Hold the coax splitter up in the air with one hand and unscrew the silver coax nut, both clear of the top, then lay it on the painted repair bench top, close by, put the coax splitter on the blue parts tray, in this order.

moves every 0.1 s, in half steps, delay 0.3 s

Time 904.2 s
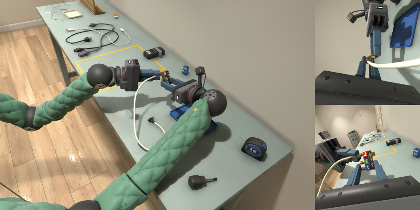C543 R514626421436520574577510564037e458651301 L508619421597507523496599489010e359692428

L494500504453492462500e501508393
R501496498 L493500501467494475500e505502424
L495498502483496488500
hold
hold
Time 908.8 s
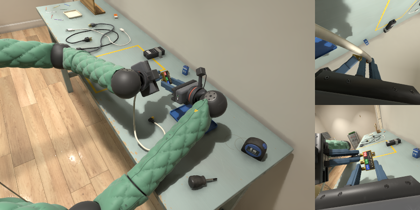C543 R514626420436519575577510563037e457652301 L507620422547541579460430560010e396629466

L496498498484498486500
R498496499 L496498498468496473500
L499498497449494458500
L499498497433492444500
L497498497422490435500e445610480
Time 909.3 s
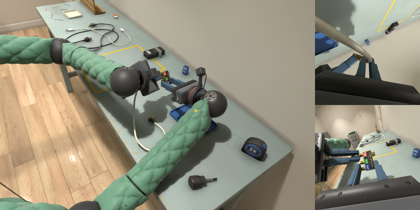C543 R514625420436519574577510563037e457652301 L507620422549544575454439565010e396624468

L496496498417488431500
L498496499414488427500e430622460
L499496497414486427500
L499496497414486427500e425624428
L499496497414488427500
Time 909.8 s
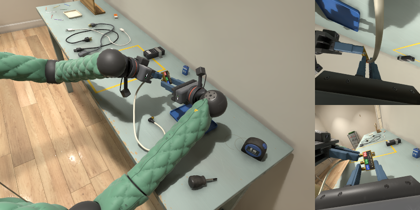C543 R514625420436519574577510563037e458652301 L507620422572552545437524574010e383650464

L496496498414488427500e430622382
L496498498417488431500
L496496498426488439500e459590340
L496496498431488443500
L496496498435490445500e483552324
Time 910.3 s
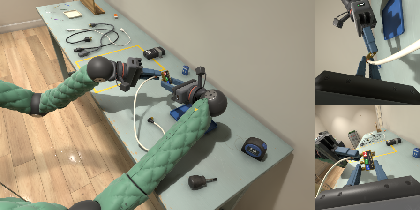C543 R514626421436520574576510564037e458651301 L508619421595520522477596513010e363683442

L496498500436490448500e489532355
L496498500445492456500e498516381
L496498500458494466500e503506403
L496498500474494480500e505500439
L496498500487496490500
